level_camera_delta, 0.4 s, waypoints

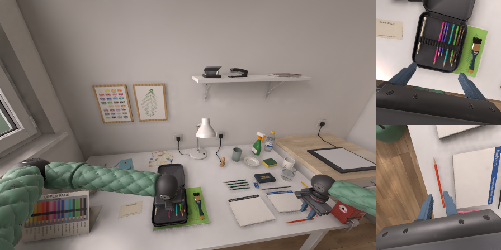R 612 710 421, 0 100 0, -15 0 99, 26. L -88 629 414, -4 96 28, 99 1 11, 104. Base. Camera 789, 0 43 90, 100 0 0

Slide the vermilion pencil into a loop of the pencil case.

R513511499500503499500 L500500501 B500500500
